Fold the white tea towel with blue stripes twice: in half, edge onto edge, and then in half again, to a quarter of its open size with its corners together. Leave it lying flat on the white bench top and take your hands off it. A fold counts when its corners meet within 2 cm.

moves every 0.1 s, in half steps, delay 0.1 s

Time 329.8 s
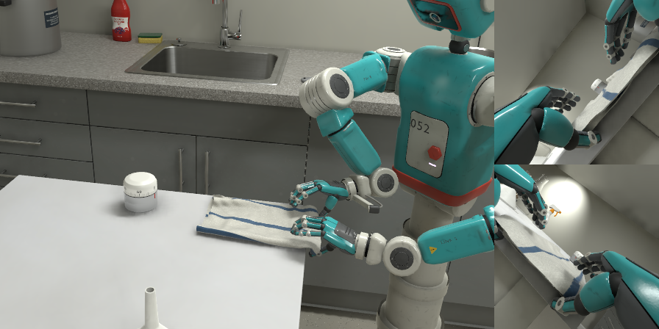C526 R533631473434568469430429493050t510501582i514560583m503561583r492561580l482560572e542581504 L530630447424559528555581480046t510497582i514441583m502441583r492440580l482440572e613601433

R502492504e506490494 L505496503498500499500
R504490505i500496500m500495500r500495500l500496500e507484492 L506494501t500496500i500503500m500505500r500505500l500505500
R505492503t500505500i500496500m500495500r500495500l500499499 L506492501t500496500i500503500m500505500r500505500l500505500
R505492503t500505500i500496500m500495500r500495500l499500499 L503492502t500496500i500503500m500505500r500505500l500506500
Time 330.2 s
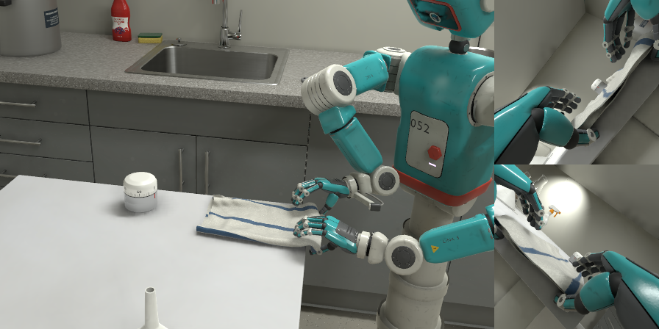C526 R533630473434568469430429493040t510507582i514557583m503556583r492556580l483553573e543579503 L531629447424559528555581479038t510493582i514444583m502446583r492446580l482446572e614600432

R502492504i500496500m500495500r500495500l499501499 L502492504t500496500i500504500m500505500r500505500l500505500
R502492504t500504500i500495500m500495500r500495500l499502498 L502492504t500496500i500504500m500505500r500505500l500505500
R502494504t500504500i500495500m500495500r500495500e505492496 Lt500496500i500505500m500505500r500505500l500505500
R502496504t500504500i500494500m500495500r500495500l500506498 L502496504t500495500i500506500m500505500r500505500l500505500
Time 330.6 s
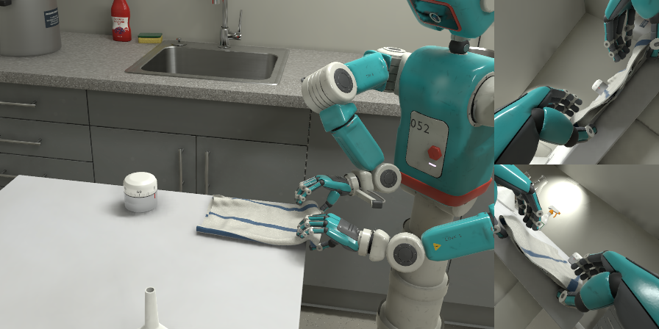C526 R534628473434568469430429493027t510512582i514550583m503549583r492549580l482553573e544578502 L531628447424559528555581479026t510488582i514450583m502454583r492453580l482454572e614600432

R502496504t500504500i500494500m500495500r500495500 L502496504t500495500i500506500m500505500r500505500l500505500
Rt500504500i500494500m500495500r500495500l500504500 L501498503t500495500i500507500m500505500r500505500l500505500
R502498504t500504500i500494500m500495500r500495500 Lt500495500i500507500m500505500r500505500l500505500
R502500504t500504500i500493500m500494500r500495500 L502500504t500495500i500507500m500505500r500505500l500505500
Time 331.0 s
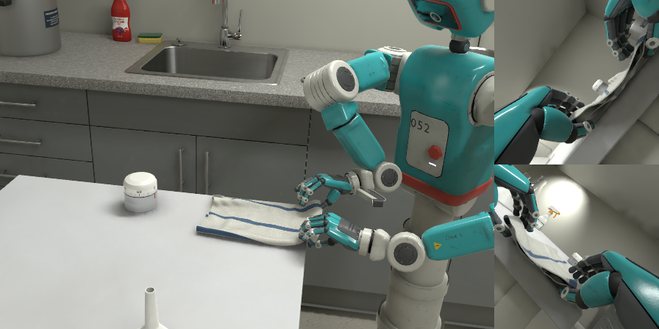C526 R534628473434568469430429493016t510517582i514543583m503542583r492542580l482559572e544577502 L531628447424559528555581479013t510482582i514458583m502460583r492460580l482461572e614599432

R504502505t500504500i500493500m500494500r500495500e506496494 L503500502t500494500i500507500m500505500r500505500l500505500
R504502505t500504500i500493500m500494500r500495500 L503502502t500494500i500507500m500506500r500505500l500505500
R505502503t500504500i500493499m500494500r500495500 L503502502t500494500i500507499m500506500r500505500l500505500
R502502504t500504500i500493498m500494500r500495500 Lt500494500i500508498m500506500r500505500l501505500
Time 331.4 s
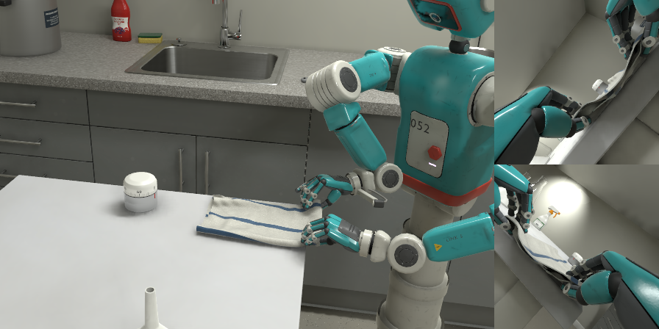C526 R535628473434568469430429493003t510522582i514535583m503535583r492536580l482559572e545577501 L532629447424559528555581479000t510475583i514466583m502466583r492466581l481467572e615600432

R502502504t500505500i500494498m500494500r500495500 Lt500493499m500506499r500506500l501503500
Rm500495499r500495500 Lt500492499
R501498503t500507500r500495500 Li499502499m501503498
Rt500508499 Lt501488496i499506498m501504498
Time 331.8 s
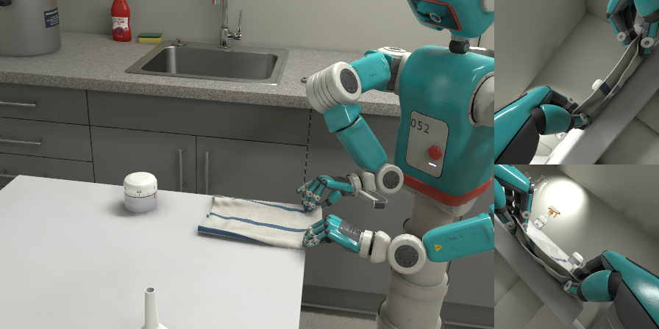C526 R535629473434568469430429493000t510522583i514532583m502531584r492530581l482559572e545578501 L532629447424559528555581479000t510475584i514466583m502469584r492471581l482470572e615600432

Rt500510499 Lt501481493i499510496m501506497
Rt501511496i499495498m501496498 Lt502480492i499512495m501507496
Rt501518494i498491496m501494497 Lt501479492i497512495
Rt502522492i498489495m501492496l500499500
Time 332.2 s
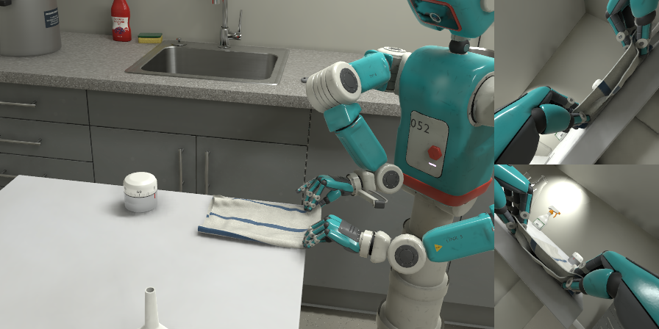C526 R535629473434568469430429493000t510524584i515532582m503532584r492528580l482559572e545577501 L532629447424559528555581479000t510473583i514466583m503469584r492472581l482470572e615600432

hold
hold
R502496504t503522492l500499500 L502494504
R508484502502502497500 L507482504
R513470501502502492500t503522492 L512470503499500497500
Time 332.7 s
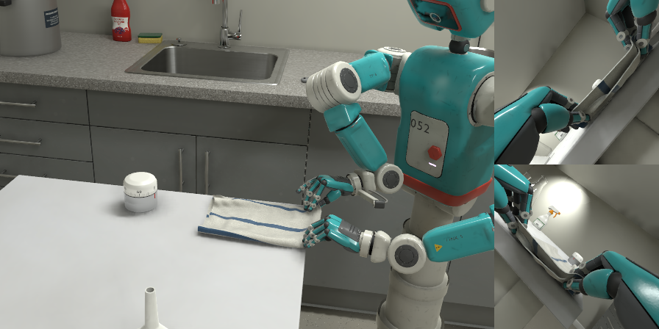C526 R535628473434568469430429493000t509524584i514531582m502532584r492528580l482558572e545577501 L532628447424559528555581479000t511473583i515466583m504469584r492472581l482470572e615600432

R522462499502502489500l500499500 L520462502497500494500
R526460499503502488500 L525458501496500491500
R532462498504500486500 L532460500497498489500
R534464497505500484500 L535464500496496486500
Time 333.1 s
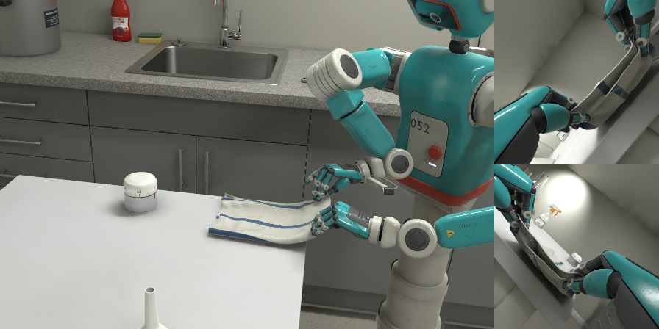C526 R540620472440575471424436493000t509524584i514531582m502532584r492528580l482556572e545569502 L536620446427564527560577478000t511473583i515466583m504469584r492472581l482470572e622593428

R532470498504500481500l500499500 L533472499495496485500
R528478500504500481500 L530478501495496485500
R516488500 L517488503
R506496501500500496500 L507496504
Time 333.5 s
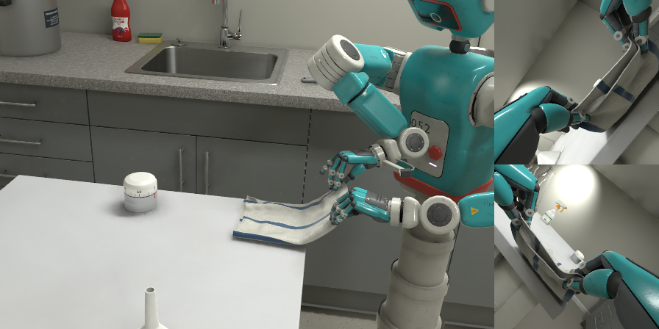C526 R546615472449582474417445491000t509524584i514531582m502532584r492528580l482555572e545566503 L543615445433571523567571478000t511473583i515466583m504469584r492472581l482470572e627588427

hold
hold
hold
hold
R490490506502502492500 L490490506498500496500
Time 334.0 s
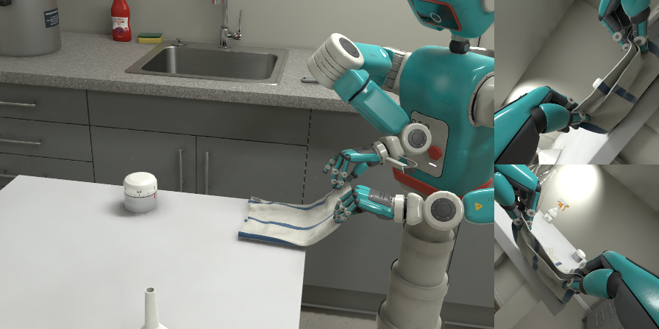C526 R547615471450583474416447491000t509524584i514531582m502532584r492528580l482555572e545565503 L543615445434571522568570478000t511473583i515466583m504469584r492472581l482470572e628587427

R478482506504502481500e482466534 L480482507496500491500
R468480507504502474500 L472480509495500488500
R467480508506502471500 L467480508495498488500
R467484508505502473500 L467484508496496491500
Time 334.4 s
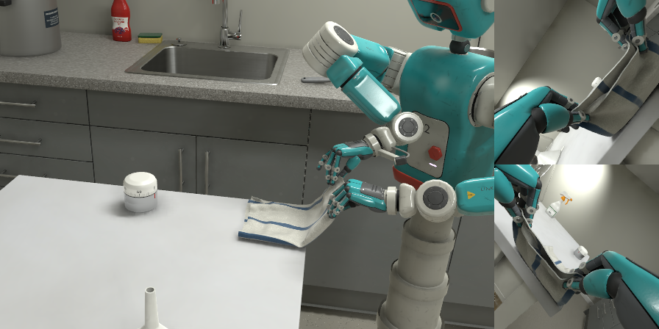C526 R542612472462590477409459491000t509524584i514531582m502532584r492528580l482555572e540559513 L539612446439576520572565476000t511473583i515466583m504468584r492472581l482470572e622581426

R471488506502500478500 L472490509497496494500
R484492504501500487500 L484494507
hold
hold
